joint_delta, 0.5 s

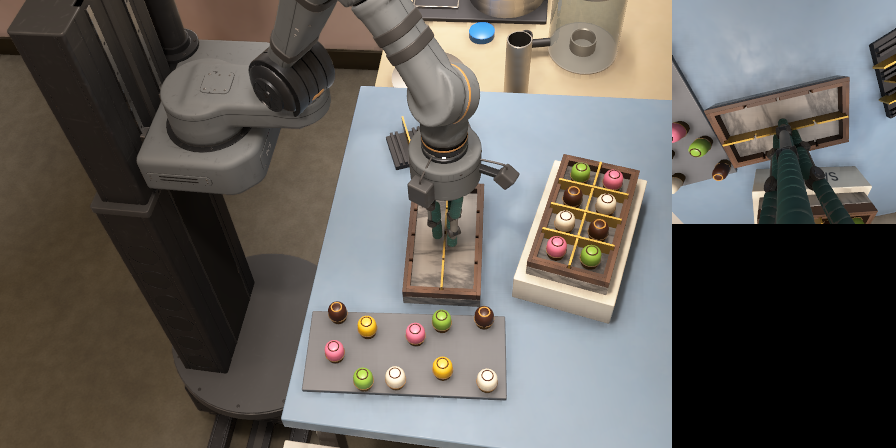R joints -2 31 15 125 -12 46 106, 470 -133 896, 1 0 -100, -55 83 -1, 15. Torso joints 704. Base. Camera 571 -888 1947, -21 57 -80, 97 19 -12

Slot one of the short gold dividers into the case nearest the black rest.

R462489399542479571483504 B500500500
